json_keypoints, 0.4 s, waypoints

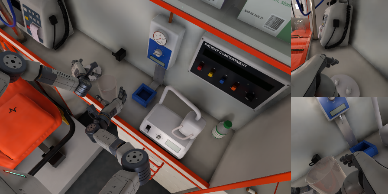R 520 139 72, 52 77 -37, 84 -54 5, 96, tips 16 -12 123, 21 106 124, 4 106 125, -13 107 122, -28 104 102. L 575 329 53, 68 14 -72, 2 -99 -17, 96, tips 15 19 119, 21 -109 123, 4 -113 121, -12 -114 118, -28 -109 99. Camera 218 -222 858, 43 24 -87, 59 -80 7
{"right": {"points": [458.4, 46.2, 117.2, 471.5, 169.8, 69.2, 569.1, 107.4, 75.4], "thumb": [15.6, -11.6, 123.2], "index": [21.3, 106.2, 123.9], "middle": [3.8, 106.5, 125.4], "ring": [-12.8, 106.7, 121.6], "little": [-28.0, 104.1, 102.3]}, "left": {"points": [493.4, 312.6, 139.6, 576.1, 271.9, 43.4, 573.8, 386.2, 62.9], "thumb": [15.2, 19.0, 119.0], "index": [20.5, -108.9, 122.9], "middle": [4.1, -113.5, 121.2], "ring": [-12.5, -113.7, 118.0], "little": [-28.0, -109.4, 98.8]}}

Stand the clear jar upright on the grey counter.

{"right": {"points": [431.2, 5.6, 147.9, 444.1, 129.3, 100.0, 541.8, 67.0, 106.1], "thumb": [15.4, -12.2, 123.1], "index": [21.2, 106.8, 124.3], "middle": [3.9, 106.7, 125.4], "ring": [-12.7, 106.1, 121.6], "little": [-28.2, 104.6, 102.0]}, "left": {"points": [475.8, 312.3, 206.4, 558.6, 271.5, 110.2, 556.3, 385.9, 129.7], "thumb": [15.2, 19.1, 118.9], "index": [21.1, -113.2, 119.5], "middle": [4.1, -113.5, 121.1], "ring": [-12.4, -113.5, 118.0], "little": [-28.6, -111.3, 97.3]}}
